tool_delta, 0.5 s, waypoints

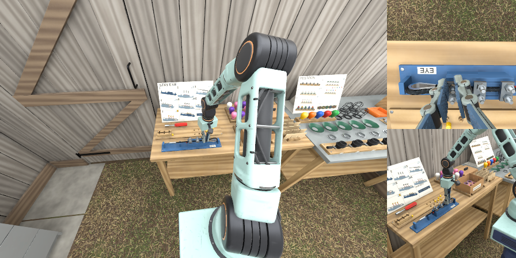R 77 645 521, 0 100 1, -93 0 -36, 12. Base. Camera 725, 0 73 69, 100 0 0

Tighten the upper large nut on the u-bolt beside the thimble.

R495508500500500622496 B500500500
